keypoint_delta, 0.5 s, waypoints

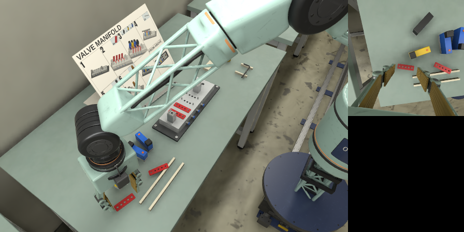R -159 795 327, 0 100 0, 77 0 64, 82. Camera 1733, 0 78 63, 100 0 0

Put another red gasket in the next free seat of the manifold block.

R500537499498501501500501498
